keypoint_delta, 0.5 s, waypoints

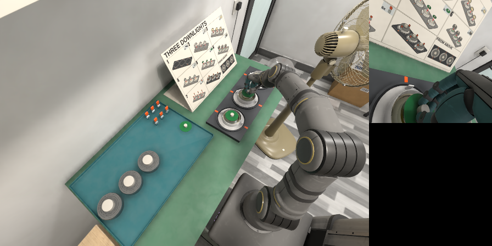R 261 609 523, 0 100 0, -23 0 97, 7, tips 13 27 104, 21 46 106, 5 48 105. Base. Camera 688, -4 86 51, 100 5 0

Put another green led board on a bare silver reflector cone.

R502508503498501508501500494t503517494i497491497m500493496 B500500500
